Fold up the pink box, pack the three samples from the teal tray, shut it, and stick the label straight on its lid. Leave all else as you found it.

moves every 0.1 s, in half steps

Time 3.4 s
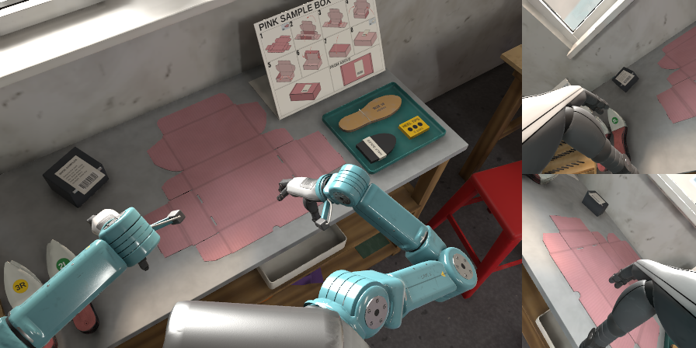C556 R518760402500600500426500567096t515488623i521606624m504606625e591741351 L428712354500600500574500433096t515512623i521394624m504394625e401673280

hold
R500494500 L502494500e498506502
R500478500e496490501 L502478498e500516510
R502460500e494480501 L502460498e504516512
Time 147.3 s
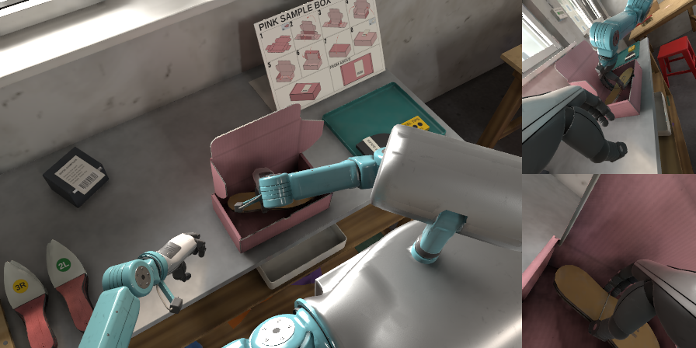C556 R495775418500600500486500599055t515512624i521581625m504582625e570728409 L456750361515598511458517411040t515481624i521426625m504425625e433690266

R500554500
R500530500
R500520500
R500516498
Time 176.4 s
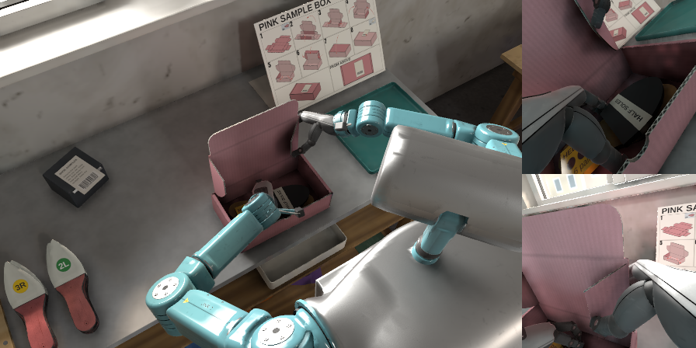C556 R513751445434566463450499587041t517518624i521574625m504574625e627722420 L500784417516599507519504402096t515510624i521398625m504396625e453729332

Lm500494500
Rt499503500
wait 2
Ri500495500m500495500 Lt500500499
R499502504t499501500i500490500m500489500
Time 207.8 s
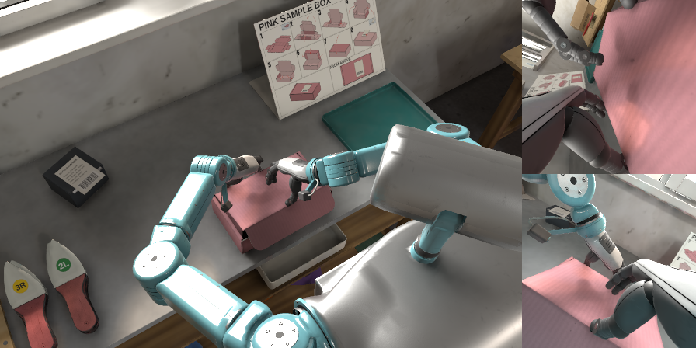C556 R506756412473595487445496583058t514516624i522589625m504588625e601724422 L481773434483594530417503444083t514502624i520404626m505404625e448714341

R513492470511498508500t502498500
R518494471520500513500t501494500 Lt500501500i501499499m500499500
R518498471523500519500t500492500
R518500471526500520500t500490500
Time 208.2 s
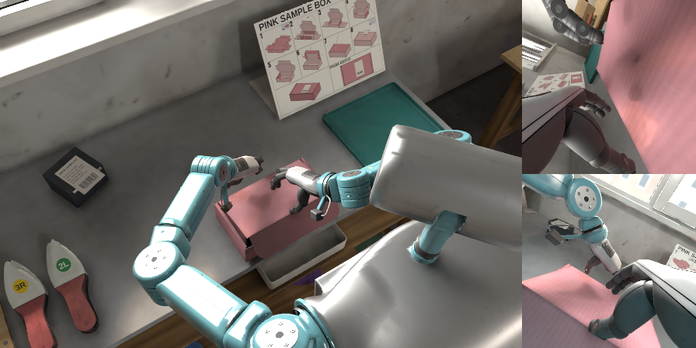C556 R509755406463593501446478581061t516513624i522589625m504589625e604728420 L481773434483594530417503445085t515503624i521404625m505403625e448714341

R516500475523500517500t500490500
Rt500490500
R501502496t500492500
Rt500493500
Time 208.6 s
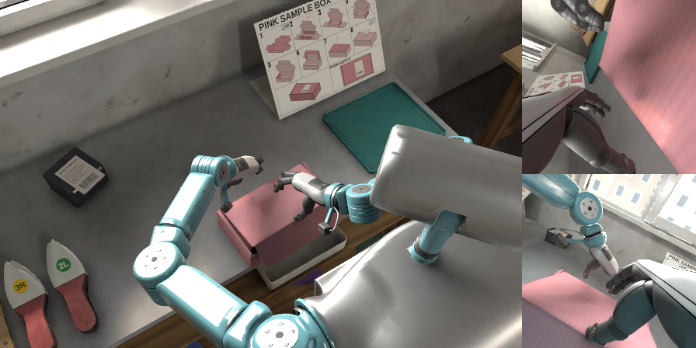C556 R511755404458590508448469579069t516505625i522589625m504589625e607731418 L481773434483594530417503445085t515503624i521403625m505403625e448714341

hold
hold
Rt499498499
Rt499500499
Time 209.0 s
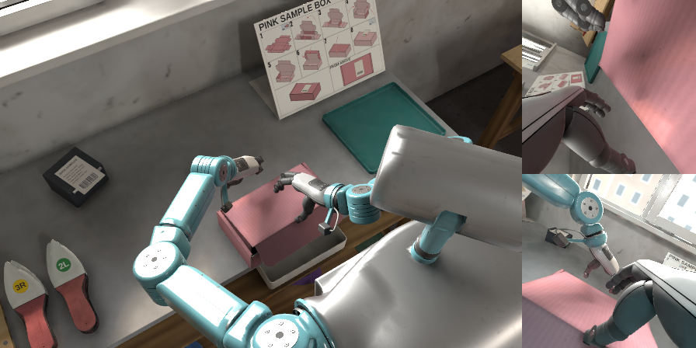C556 R511755404458590508448469579073t516501624i522589625m504589625e607731418 L481773434483594530417503445085t515503624i521403625m505403625e448714341

R493480509502498502500e496484511
R483454523505498503500t499502500e489472520
R475440534507498505500e483466521
R473438535507498505500t499504500e483468519
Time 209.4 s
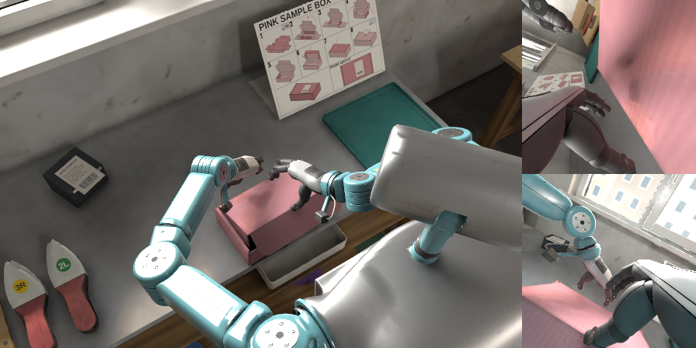C556 R507746409456589510447465577073t515501624i522589625m504589625e604726421 L481773434483594530417503445085t515503624i521403625m505403625e449714341

R482434525e481466519
R492430513498500500500t499504501e477462518
R505440493489500494500
R516462473479500485500
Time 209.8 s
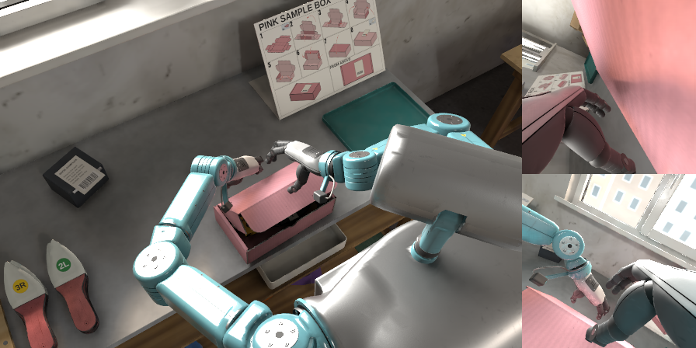C556 R507733410458591506446470579069t515505625i522589625m504589625e600719425 L481773434483594530417503445085t515503624i521403625m505403625e449714341

R526490461473500480500t501500500
R528510459470500478500
R520514471477500483500
R508508487
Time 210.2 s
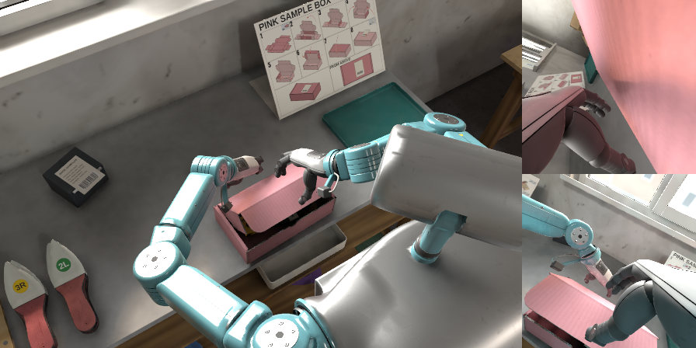C556 R512734402470595489444491582070t515504624i522589625m504589625e597718425 L481773434483594530417503445085t515503624i521403625m505403625e449714341

R502502498
hold
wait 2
R495516505491500491500 L505500491500498500500
R489532508481500485500 L509502482500496500500
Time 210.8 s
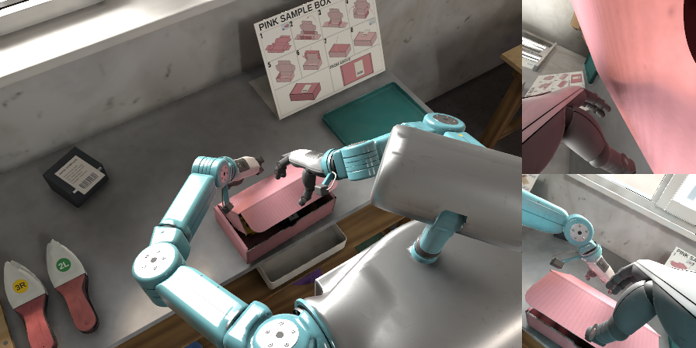C556 R511735402472595487444495583070t515504624i522589625m504589625e596718425 L481773433483594530417503444085t515503624i521403625m505403625e448714340

R489538506482498487500 L508502476500494500500
R494536503 L508502476500494500500
R503534495509500505500e515514495 L511502478500494500500
R510532486523500515500 L511500480
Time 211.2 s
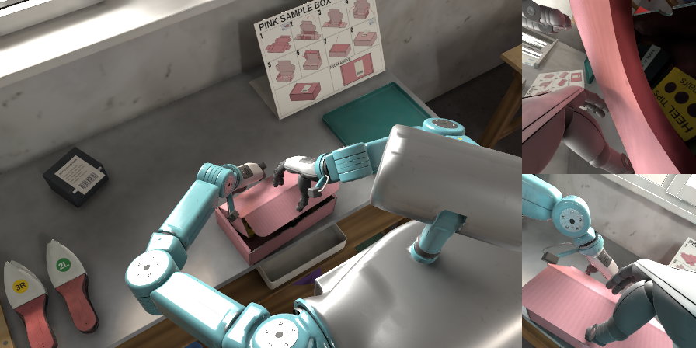C556 R511744402475596484443499582070t515504624i522589625m504589625e597721423 L483773428482594529420503440085t515503624i521403625m505403625e445714337

R513532480527500520500 L508500487500498500500
R515536479527500520500 L501500494500498500500
R513538482527500520500
R512538484526500522500t499501500
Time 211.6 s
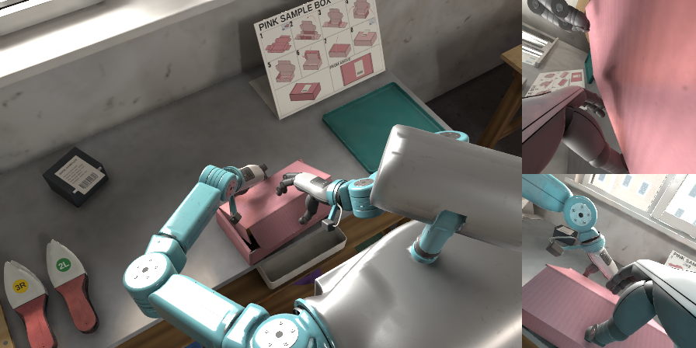C556 R513751399461592503445474579070t516504624i522589625m504589625e603728420 L484773427481594529420503440085t515503624i521403625m505403625e445715335

R508540489526500524500 Li500500501
R503538495526498524500e535526478 Lt501500500
R495528509521498517500 Li500501501
R489514520512498510500
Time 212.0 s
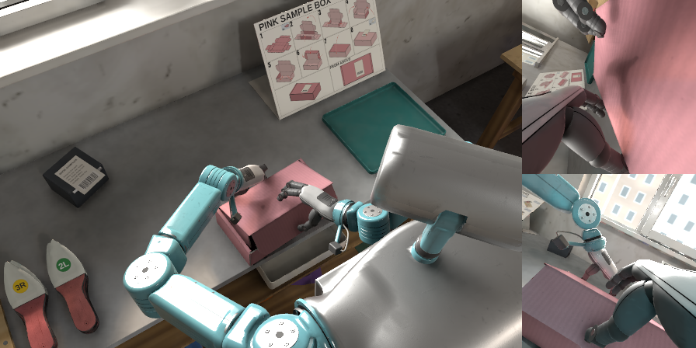C556 R513757399449584517449455573071t515503624i522589625m504589625e610734416 L484773426482594529420503440085t515503624i521402626m505403625e445714335

R489506518
R495502509502500502500t499503500 Li501502500
Rt499504500 Lt501500501
R498500502
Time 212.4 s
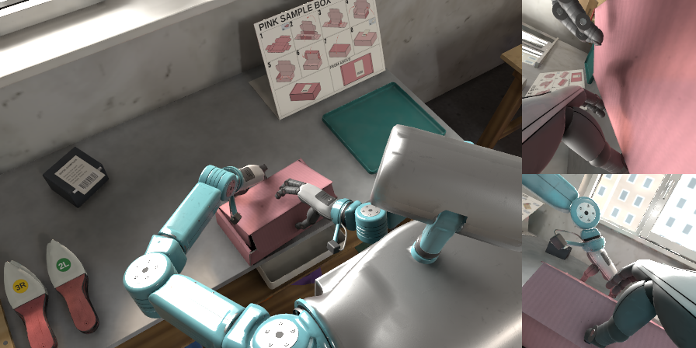C556 R512758401448583517449453572072t515502624i522589625m504589625e610733416 L484773426482594529420503440085t515503624i521404626m505403625e445714335

Rt499505500
R495496509495500495500 Li501500500
R491492522486496486500t499505501
R486490529478496479500
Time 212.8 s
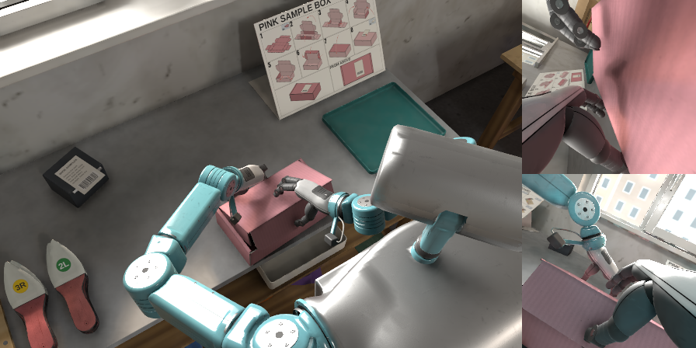C556 R511757403453588511445462574071t516503624i522589625m504589625e610731417 L484773426481594529420503440085t515503625i521404625m505403625e445714335

R483492533478498479500t498505501e480460529
R481494531479500481500t497506500 Lt501500499
R479500532479502481500t497507500
R484502527483500484500t497508500 Lt501500499
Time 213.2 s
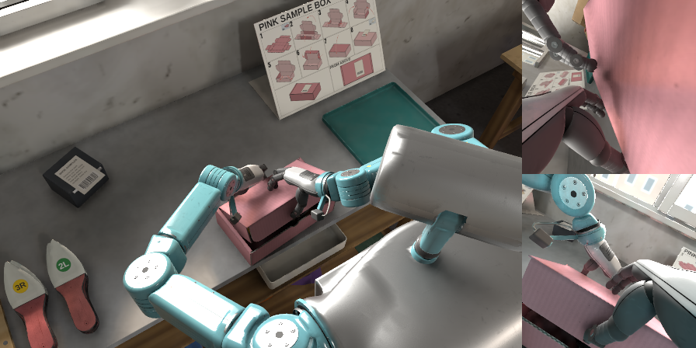C556 R507757408466594496441482579072t516502624i522589625m504589625e605725422 L484773427481594529421503439084t515503624i521404625m505403625e445715335

R490500516
R497500507498500498500t497509500
Rt496509500 Li502500500
hold
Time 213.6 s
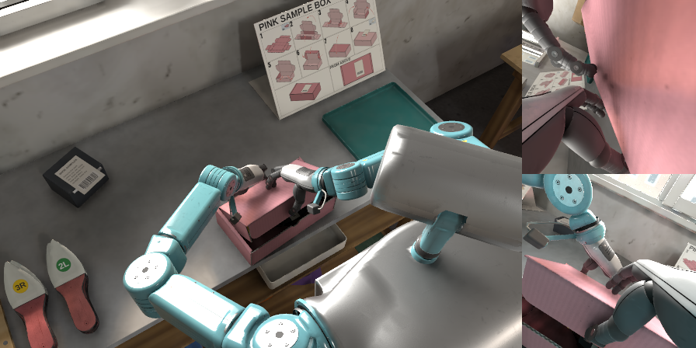C556 R507757409467594494441485579071t516503624i522589625m504589625e604723423 L484773427481594529421503439084t515503624i521404625m505403625e445715335

hold
R502510500509500507500 Lt500501500
R506518497519498515500t497508500
R509524492521498517500t497509500 Li502500500
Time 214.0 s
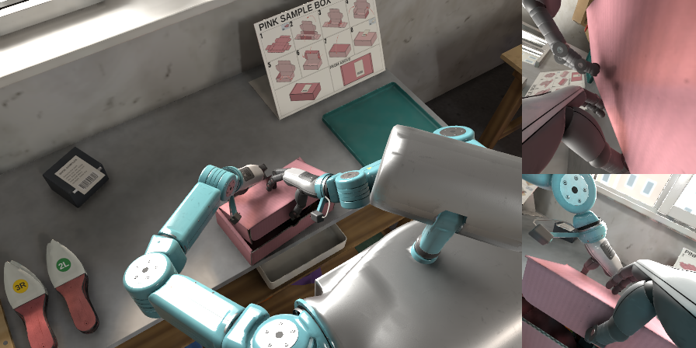C556 R507759408461592500442475577071t515503624i522589625m504589625e606726421 L484773427481594529421503439085t515503624i521403625m505403625e445715335

R507522493516498514500
R504514497509500509500
R502506502505500503500
hold
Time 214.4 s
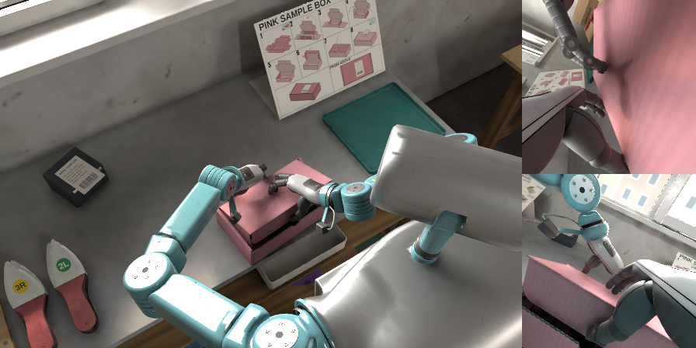C556 R508761407457590505443468575069t515505624i522589625m504589625e609729419 L484773427481594529421503439085t515504624i521403625m505403625e445715335

hold
R500504502491500491500e491486509
R504506499481502483500
R507506495478502479500t497506500
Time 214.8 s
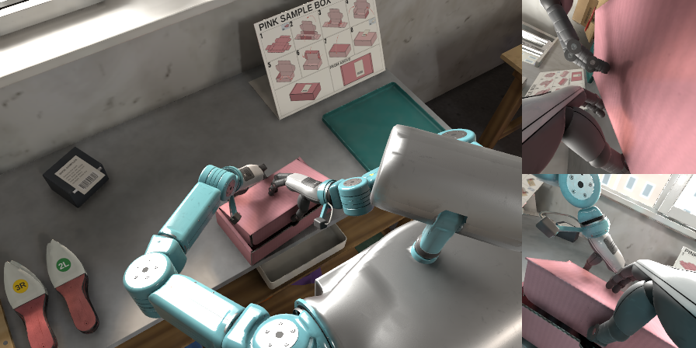C556 R509762406463593498441478578070t513506624i522589625m505593625e608727420 L484773427481594529421503439085t515504624i521403625m505403625e445714335

R509504492480502477500t499505500
R507500495479504473500t500505501m498494501
R506498499477504471500
R506506499476504474500t501504501m497491500
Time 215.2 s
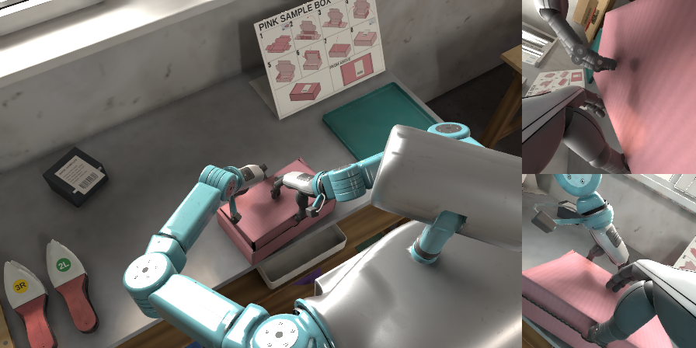C556 R510761405477597488441496580070t512507625i522589625m505594625e603724422 L484773427481594529421503439085t515504624i522403625m505403625e445715335

R506512497474502476500t502503500m498491500
R504520497474500480500i499497500m499498500e485488505 L496502503500498500500
R500520498479500483500t502496499i499500500m500499500 L493502507500496500500
R500516498486500490500m500501500 L489500510500496502500
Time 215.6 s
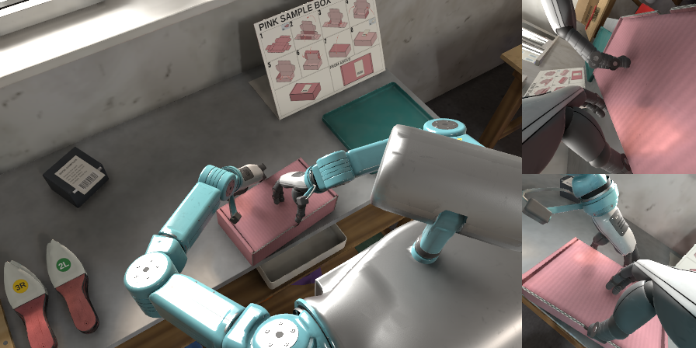C556 R511764405491595471443518580066t515508625i521588625m504588624e599722423 L483773427481594528422503438085t515504624i523403625m505403625e445715336

Rm500501501 L489498510500496502500i499500500
R503510495 L493500507500496500500
Rt500499500
Rm500502502 Li499500500
hold
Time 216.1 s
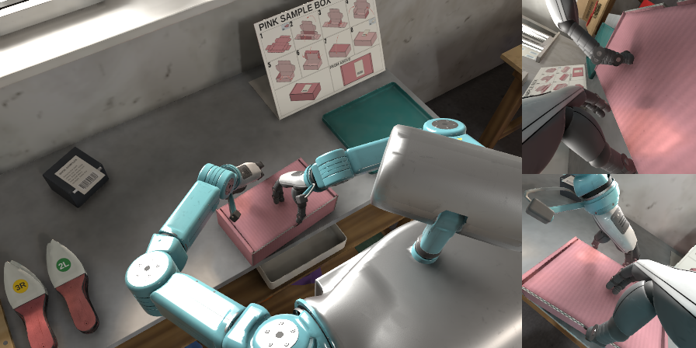C556 R511764405491595471443519580069t515504624i521589625m504588624e599721423 L482773428480594528423503436085t515504624i521403625m505403625e445715336

hold
R501508496m500502502 L497500509500502500500
R501504496 L493500517
R501502496 L491498522500504500500
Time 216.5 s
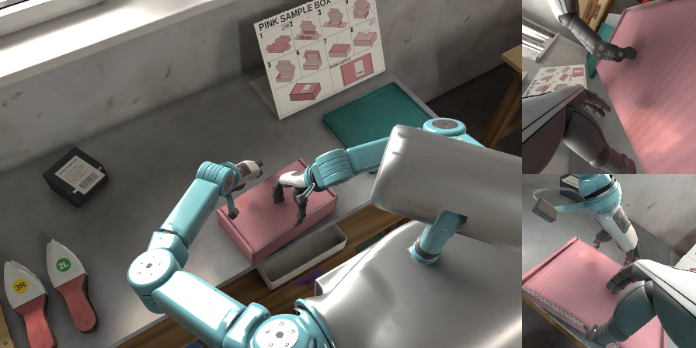C556 R511764405491595471443519580070t515504624i521589625m504589625e599721423 L481773431481594528422503437085t515504624i521403625m505403625e446714337

R501500494498500498500 L493498519500504500500
R499496484507500505500m500502501 L493500519500504500500
R496492472518498513500 L493500519500504500500
R495496470528498522500m500500499 L491500520500504500500
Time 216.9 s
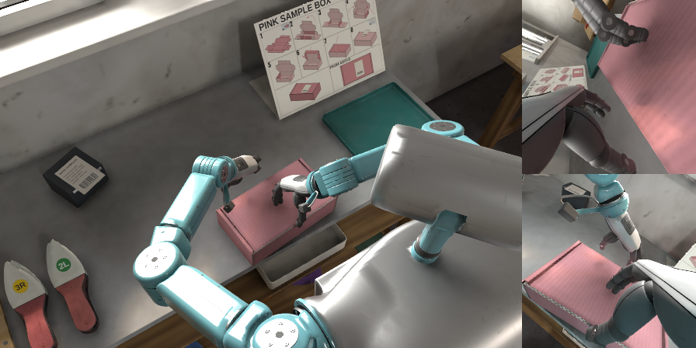C556 R511763402488596477442512581071t515504624i521589625m504591626e598722423 L480773434481594528420503440085t515504624i521403625m505403625e449714341

R495506470535498527500m500499499 L493500519500504500500
R496514476539498528500 L493500521500504500500
R499518482539500530500e511534480 L491500522500504502500
R502524489539500530500m500499500e515534479 L491500520500504502500
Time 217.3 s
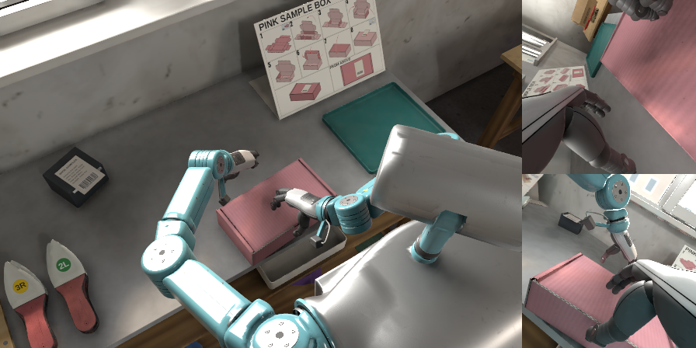C556 R509766398466594506443474578070t515504624i521589625m504590625e600729419 L478773439482594529418502442085t515504624i521403625m505403625e452714344

R503524495537500529500e517532477 L493500517500504500500
R493516509523502517500 L496500511
R481504521509504507500
R474500530502506502500
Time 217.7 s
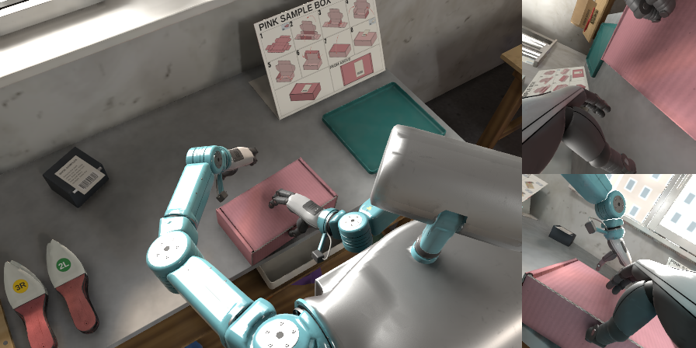C556 R507768401457588520448458574070t515504624i521589625m504589626e601733416 L477773441483594529417502444085t515504624i521403625m505403625e454714347

R477500532500508500500 L500502500
R477500534500508500500
R477500534500506500500e485490505
R477500532500506500500e483490507
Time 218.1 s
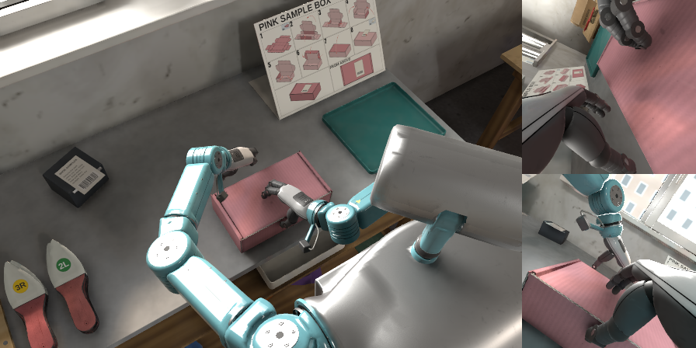C556 R502768408458588522452458577071t515504624i521589625m504589626e598733416 L477773441482594529418502443085t515504624i521403625m505403625e454714346

R476500530500506500500e485492505
R482500527
R487498522t500501501
R497500505t500502501
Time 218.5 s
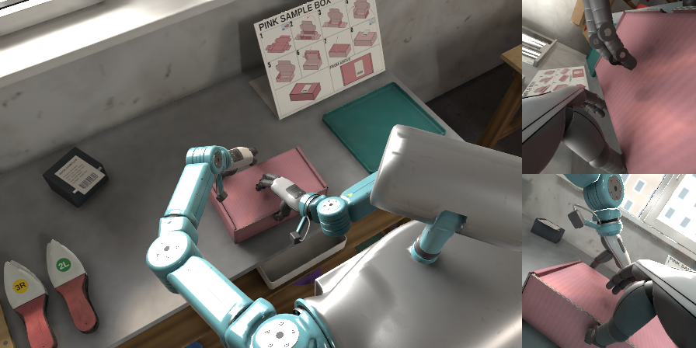C556 R499768413459588523453458578073t515501624i521589625m504589626e596731417 L477773441482594529417502444086t514504624i521403625m505403625e454714346

R505500491
R506502489t501505500 Lt501499501
Rt501502500
hold
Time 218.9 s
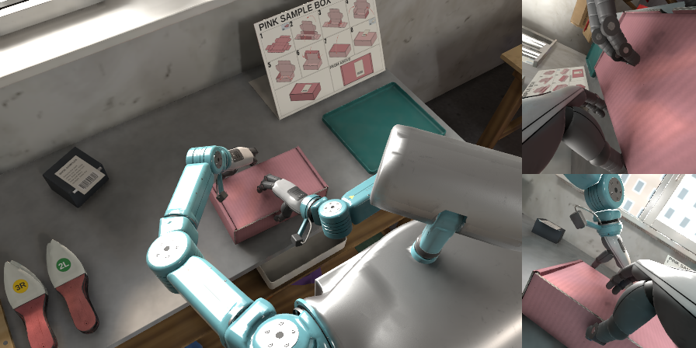C556 R500768411458588523453458578069t516506625i521589625m504589626e596732416 L477773441483594529417502444085t514504625i521403625m505403625e454714347

Rt500499500 Lt502499500
Lt502499500
R504476499t500504500i500494500m500494500 L485476494t501496500i500506500m500506500
R508434499t500510500i500488500m500489500e499476518 L459432486t501491500i500512500m500511500e460462480
R515422506500494498500i500488500m500488500e511460531 L439408475501492494500t500489500i500512500m500512500e446454464
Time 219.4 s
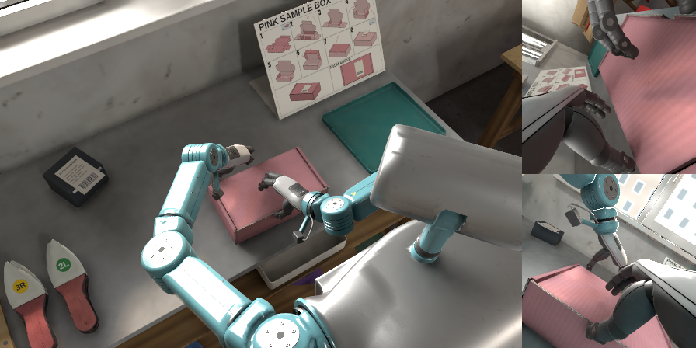C556 R501762411458588523453458578061t516508625i521584625m504584626e596730418 L474767440482594529418502443076t515500625i521409625m505408625e450711345

R523452519501482492500t500509500i501495500m500495500 L434420466501480484500t500489500i500512500m500512500e445468448
R529482530500470488500t499502499i501497500m500496499 L435444460502468473500t500490500i500512500m500512500e447486434
R530494536500466488500t499502499 L436460454502456463500t500490500i500512500m499512500
R530498538500464488500i500497500m500497500 L435472450501450457500t500490500i500512500m499512500
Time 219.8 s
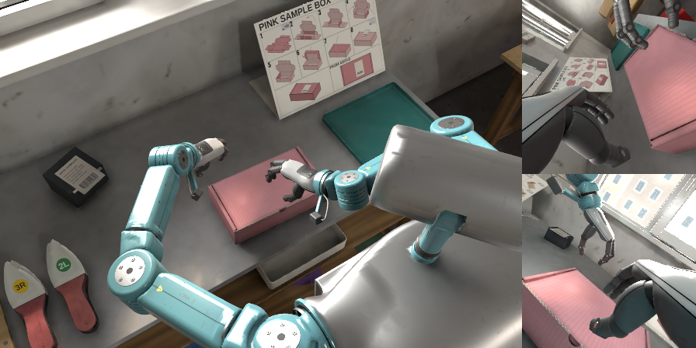C556 R506756416461591516437461568046t515516624i522577625m504577625e607720425 L460754431493596528434516427048t515487625i521424625m504423625e439707331

R530498538500464488500t501509499i499493499m500496499 L435474448501450457500t500491500i500510500m500510500
R532498537498464486500t500501500i500499500m500500501 L435476450504450459500t500490500i500505500m500505500
R532498537498464486500i500502500m500501500 L436478452504448461500t500499500m500501500
R530498536500466488500e538438510 L437486461506448473500t501489498i500509498m500505499
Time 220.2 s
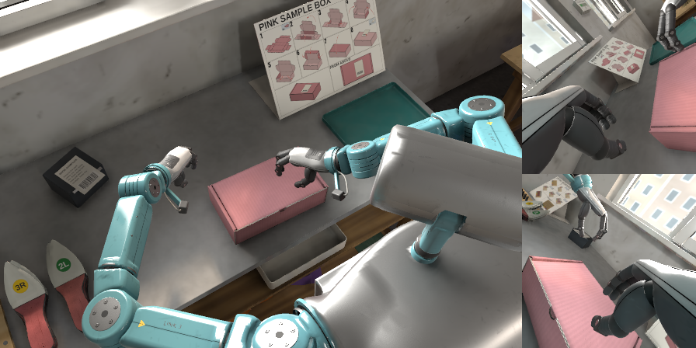C556 R513755424467594506418469548041t515519624i521574625m504575625e619708429 L447749421511595531473533410030t515477625i521432625m504432625e432707313

R527498530500470490500e528436510 L442494481509450491500t500497500i500501500m500502500
R525498528498472490500e515442508 L448504494511452502500t500491498i500505499m500503499
R523500529498472488500e509440507 L450506502511452508500t499501501i500497501m500499501e506534477
R523500531498472488500e499430508 L446504503514448510500t499501500m500499500e518558483
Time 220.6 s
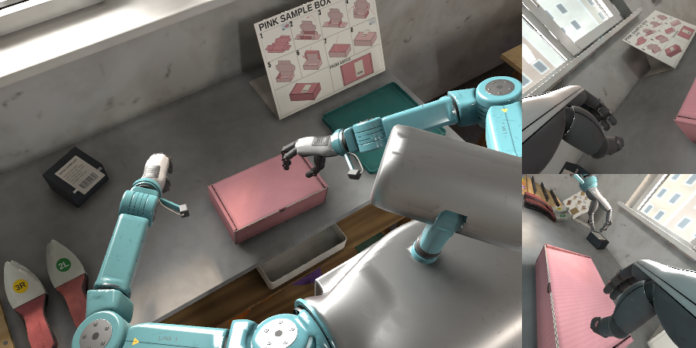C556 R519755430474597499408475529044t515518624i521576625m504576625e623695430 L435748419500592540506540408020t516471624i521437625m504435625e431708305

R522498525498474490500e487422508 L447504500513450508500i500497501e521560491
R517498520499478492500e479422505 L456502501511460506500
R515500520501482492500e474430502 L464502502507466507500
R515500520501484492500e478446500 L466502501507468507500
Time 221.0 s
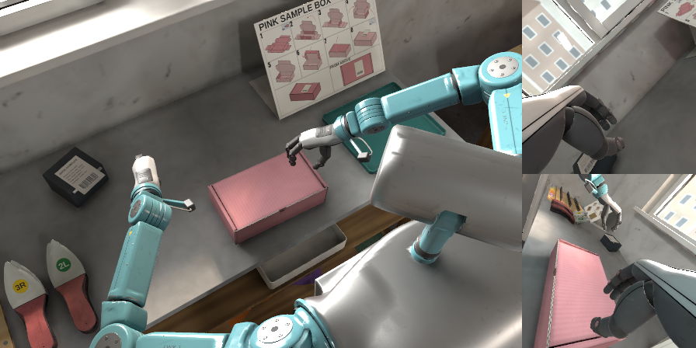C556 R523755434480598495403481513044t515518624i521576625m504576625e620680431 L425748419483588544530547417024t515473624i521434626m504434625e435718305

R516498522501484494500e494480499 L464504502507466507500
R519498527501476492500e516532499 L452506502509454509500
R525498532500468488500 L438508504514442510500
R532500533498462486500 L432506505516436512500
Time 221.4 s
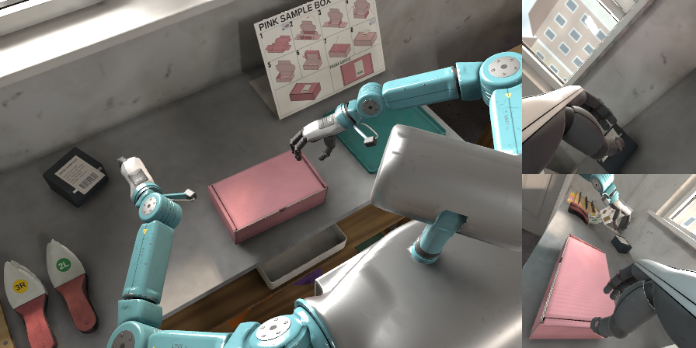C556 R527755440488599493401488497044t515518624i521576625m504576625e621683431 L414749419464583542552555435024t515473624i521434626m504434625e441726309

R532498533498462488500 L440506504514442510500
R530498534500464488500 L466504501507466507500
R525498528500468488500
R513498516
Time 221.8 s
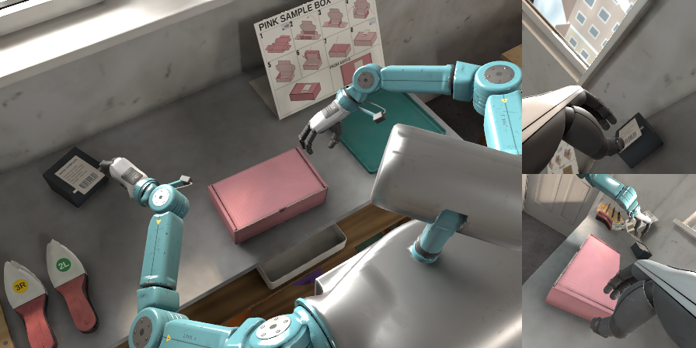C556 R534754447499600491404496472044t515517624i521576625m504576625e619688432 L405750420450579536564562454024t515473624i521434626m504434625e446731317

R505500505500494498500
hold
hold
hold
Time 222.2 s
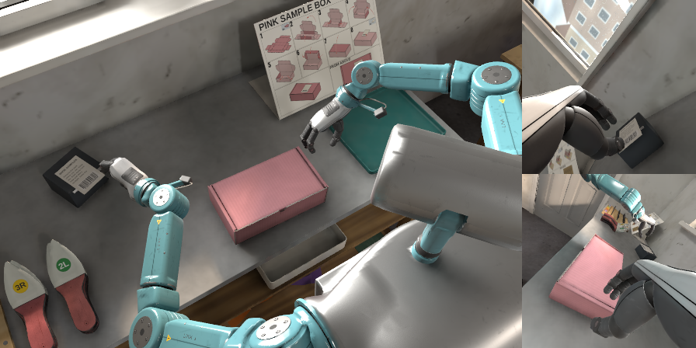C556 R535754447500600491405497469044t515517624i521576625m504576625e618688432 L406750420450579536564562454024t515473624i521434626m504434625e447731317

L498502500500498500500 B504505500
B511515500
L496502501 B518523500
B519524500
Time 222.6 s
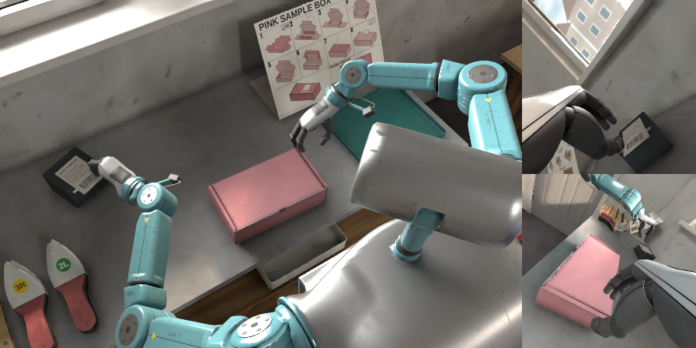C556 R526754449500600491405497469044t515517624i521576625m504576625e611688433 L396750421450579536564562455024t515473624i521434626m504434625e440732318

B512517500
hold
hold
L504498499
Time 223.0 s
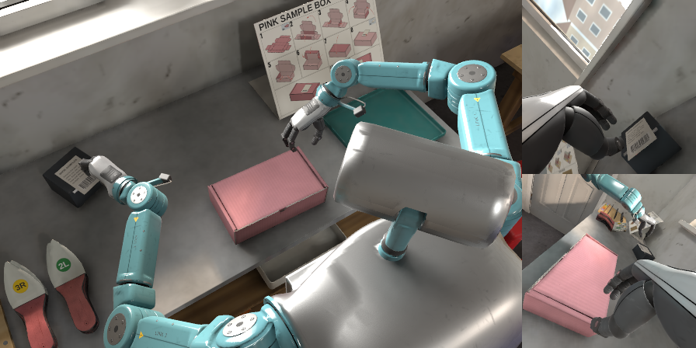C556 R523754449500600491405497469044t515517624i521576625m504576625e606688433 L393749421450579536564562454024t515473624i521434626m504434625e434732319

hold
hold
hold
hold
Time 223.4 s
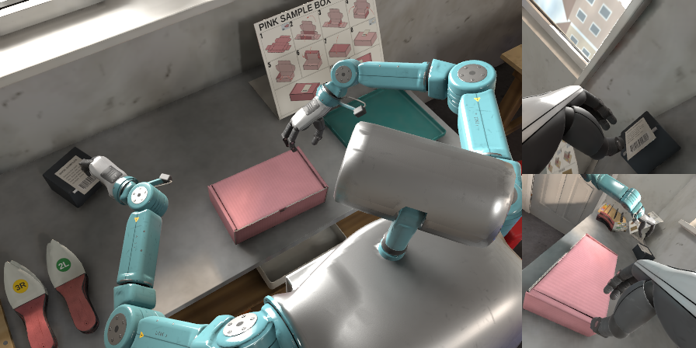C556 R523754449500600491405497469044t515517624i521576625m504576625e606688433 L393750421450579536564562454024t515473624i521434626m504434625e435732319

hold
hold
L500534500513498520500
L500568502526498538500
L497588509529500540500
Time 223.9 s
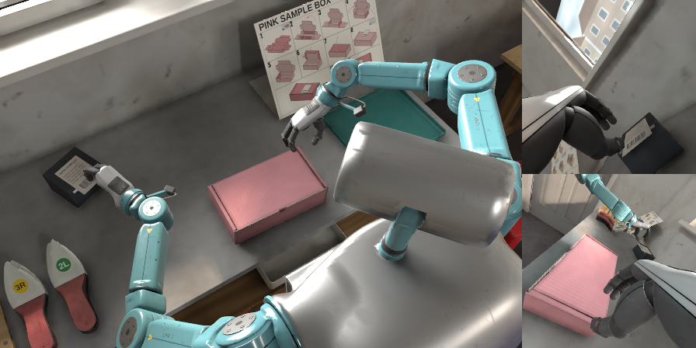C556 R523754449500600491405497469044t515517624i521576625m504576625e606688433 L392758421437565543553576463025t515473624i521434626m504434625e439737318

L488586514524500535500e547524541
L484566517516502526500
L480530517
L477508518
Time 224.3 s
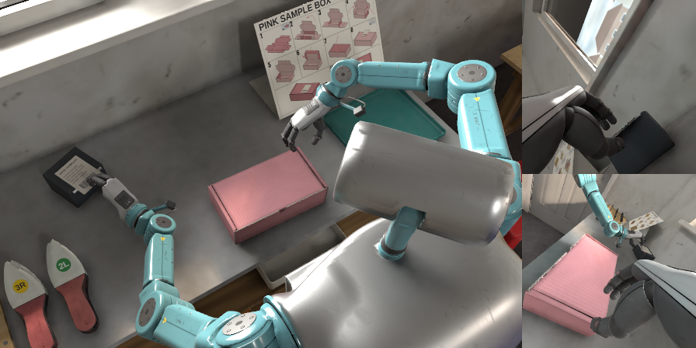C556 R523754449500600491405497469044t515517624i521576625m504576625e606688433 L388768425429550549541587471025t515473624i521434626m504434625e446739327

L473502519502500500500
L478502514
hold
L496500501
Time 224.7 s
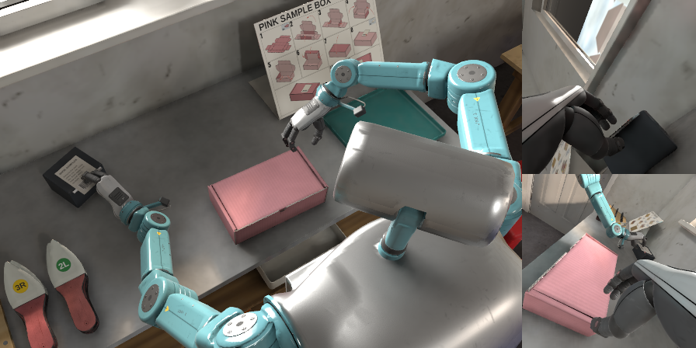C556 R523754449500600491405497469044t515517624i521576625m504576625e606688433 L385769428429550550541587472025t515473624i521434626m504434625e448736333

hold
hold
Lt500498500i500504499m500502500
Lt500495500i500506499m500504500
Li500506500m500504500
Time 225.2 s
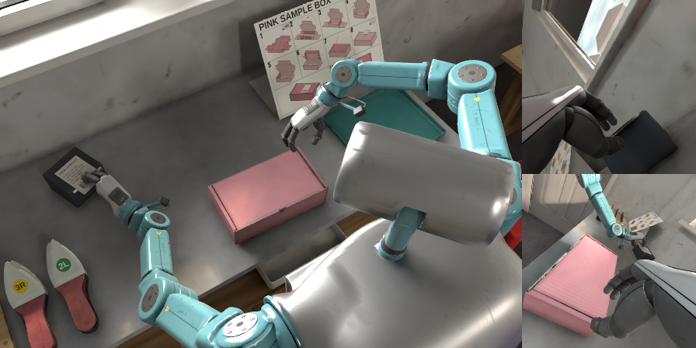C556 R523754449500600491405497469044t515517624i521576625m504576625e606688433 L385769428429550550541587472019t515471624i521438625m504436625e448736333

Lt500496500m500504500
Lt500497500i500504500m500504500
Lt500497500i500505500m500504500
Lt500496500i500505500m500504500
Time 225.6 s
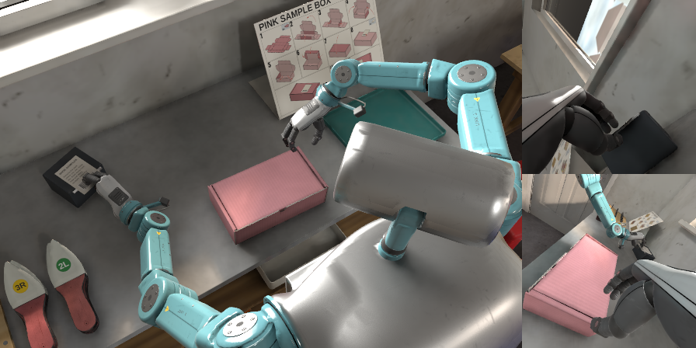C556 R523754449500600491405497469044t515517624i521576625m504576625e606688433 L385769427429550550541587472010t515467624i521443625m504441625e448736333

Lt500496500i500505500m500505500
Lt500496500i500505500
Lt500496500i500505500m500505500
Lt500496500m500505500
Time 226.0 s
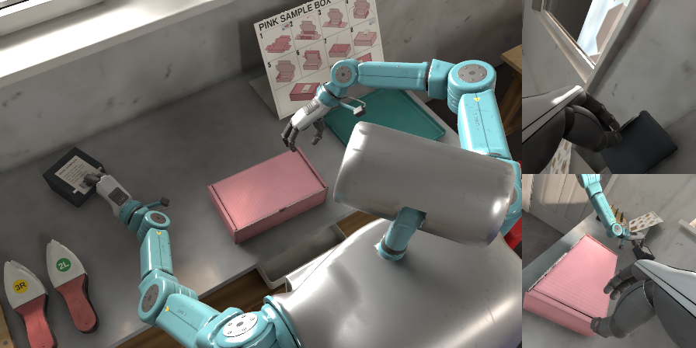C556 R523754449500600491405497469044t515517624i521576625m504576625e606688433 L385769427429550550541587472002t515463624i521447626m504446625e448736333

Lt500500499i500502499m500502500
Lt500496498i500504498m500500499
Lt501491497i499507497m500500499
Lt501488496i499509496m500502498
